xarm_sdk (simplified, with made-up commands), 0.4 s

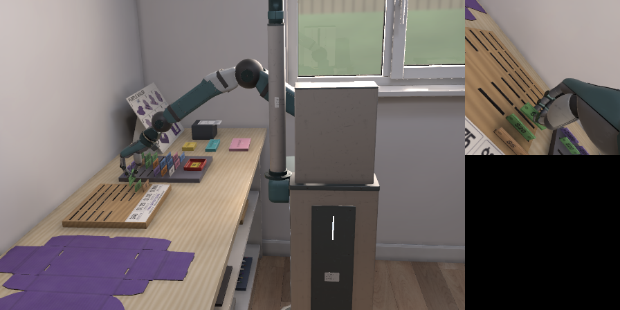R 77 719 79, 9 10 -99, -8 99 9, 0, tips 15 39 124, 24 54 125, 6 53 125. Base. Camera -1580 95 698, 94 14 -31, 13 -99 -4
arm.set_servo_cartesian([76.5, 719.3, 78.6, 174.8, 5.5, -176.1])
arm.set_gripper_position(0)
arm.move_thumb(14.6, 39.0, 124.1)
arm.move_index(24.0, 54.0, 125.1)
arm.move_middle(6.1, 52.6, 125.0)
base.move(0.0, 0.0, 0.0)

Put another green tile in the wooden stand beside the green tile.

arm.set_servo_cartesian([72.0, 727.5, 59.3, 174.8, 5.5, -175.8])
arm.move_thumb(14.2, 45.9, 122.0)
arm.move_index(23.0, 51.3, 124.4)
arm.move_middle(6.3, 48.6, 123.6)
base.move(-0.1, 0.0, 0.0)
